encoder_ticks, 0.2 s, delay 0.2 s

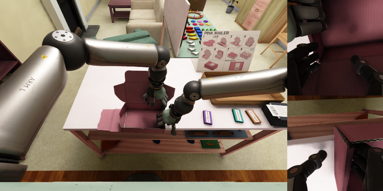R joints 90 38 -119 117 -51 -16 71, 442 -120 833, 11 19 -97, -4 98 19, 33, tips 0 -26 145, 23 25 147, 0 25 146, -23 24 147. L joints 95 -1 -108 79 -71 9 64, 520 -64 913, 0 -3 -100, 28 96 -3, 62, tips 0 40 145, 23 -39 146, 0 -39 147, -23 -39 147. Torso joints 765. Base. Head 0 52. Camera 131 -3 1484, 62 0 -79, 0 -100 0
3072,2480,692,3381,1473,1861,2859,33,0,-26,145,23,25,147,0,25,146,-23,24,147,3132,2038,815,2945,1237,2149,2782,62,0,40,145,23,-39,146,0,-39,147,-23,-39,147,765,0,0,2048,2048,2636

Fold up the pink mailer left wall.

3090,2484,685,3393,1477,1870,2872,58,0,-39,145,23,37,147,0,37,146,-23,37,147,3163,2182,797,3061,1300,2215,2591,87,0,53,145,23,-51,147,0,-51,147,-23,-52,147,766,0,0,2048,2047,2636
